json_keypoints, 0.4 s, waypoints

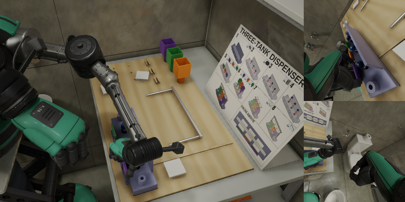R 312 -238 321, 0 1 -100, 90 -44 -1, 0, tips 15 37 123, 18 49 125, 7 44 68, -10 41 61, -22 40 55. L 399 -96 54, -23 -4 -97, 18 -98 0, 30, tips 15 -15 124, 15 -75 125, 6 -45 63, -10 -42 56, -22 -42 51. Base. Camera 413 -546 729, 10 73 -68, 99 -14 0
{"right": {"points": [312.6, -238.4, 441.0, 303.2, -233.2, 321.0, 321.2, -241.9, 320.9], "thumb": [15.1, 37.1, 123.1], "index": [17.6, 48.7, 124.8], "middle": [6.7, 44.1, 68.4], "ring": [-9.8, 41.2, 60.8], "little": [-21.6, 40.1, 55.0]}, "left": {"points": [426.3, -91.1, 170.7, 403.4, -121.0, 54.0, 394.3, -72.0, 53.9], "thumb": [15.0, -15.3, 124.0], "index": [15.0, -75.3, 125.3], "middle": [6.2, -45.1, 62.6], "ring": [-10.4, -42.2, 56.1], "little": [-22.1, -42.0, 50.9]}, "base": [0.0, 0.0, 0.000]}

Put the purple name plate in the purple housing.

{"right": {"points": [312.6, -238.2, 440.9, 303.1, -233.1, 321.0, 321.1, -241.8, 320.9], "thumb": [15.1, 38.9, 121.8], "index": [17.4, 50.6, 124.7], "middle": [6.7, 44.1, 68.7], "ring": [-9.9, 41.1, 61.2], "little": [-21.4, 39.8, 55.3]}, "left": {"points": [426.5, -91.3, 166.6, 403.2, -119.1, 50.0, 394.9, -74.4, 49.9], "thumb": [15.0, -16.3, 124.0], "index": [14.9, -74.4, 125.3], "middle": [6.2, -44.3, 63.1], "ring": [-10.6, -42.4, 56.0], "little": [-21.7, -42.0, 50.7]}, "base": [0.1, 0.0, 0.000]}
